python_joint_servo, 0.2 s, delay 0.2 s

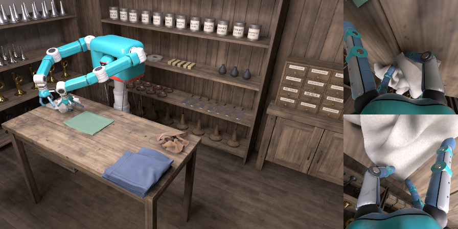R joints 70 41 -81 66 88 -75 38, 538 -256 819, -7 -2 -100, 100 1 -7, 35, tips 0 -24 123, 92 0 112, 0 24 123, -95 0 110. L joints 79 -2 -80 30 -74 79 74, 467 -51 827, -32 -19 -93, 78 51 -37, 39, tips 0 25 124, 95 0 109, 0 -27 123, -96 0 108. Torso joints 469. Base. Camera 1404 1549 1774, -71 -50 -50, -59 81 3
right.servo_j([1.218, 0.709, -1.418, 1.145, 1.528, -1.303, 0.658])
right.gripper.move(0.035)
right.move_thumb(0.000, -0.024, 0.123)
right.move_index(0.092, 0.000, 0.112)
right.move_middle(0.000, 0.024, 0.123)
right.move_ring(-0.095, 0.000, 0.110)
left.servo_j([1.370, -0.030, -1.402, 0.518, -1.294, 1.386, 1.297])
left.gripper.move(0.039)
left.move_thumb(0.000, 0.025, 0.124)
left.move_index(0.095, 0.000, 0.109)
left.move_middle(0.000, -0.027, 0.123)
left.move_ring(-0.096, 0.000, 0.108)
torso.move(0.469)
base.move(0.000, 0.000, 0.000)

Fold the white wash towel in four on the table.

right.servo_j([1.218, 0.708, -1.419, 1.145, 1.527, -1.302, 0.658])
right.move_thumb(0.000, -0.025, 0.123)
right.move_index(0.096, 0.000, 0.108)
right.move_middle(0.000, 0.025, 0.123)
right.move_ring(-0.097, 0.000, 0.108)
left.gripper.move(0.023)
left.move_thumb(0.000, 0.015, 0.124)
left.move_index(0.096, 0.000, 0.109)
left.move_middle(0.000, -0.019, 0.123)
